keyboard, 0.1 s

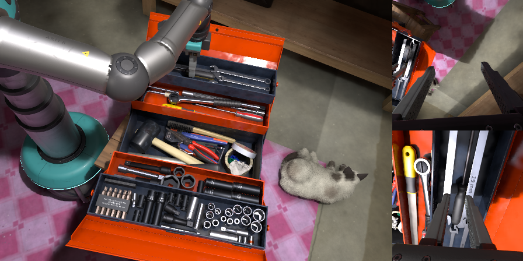R 53 708 584, 3 100 0, 12 -1 99, 26. L -123 455 807, 0 100 0, -35 0 94, 80. Camera 897, 8 88 47, 100 -9 0

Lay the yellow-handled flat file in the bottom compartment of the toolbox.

R> d3 r10 s12 x26
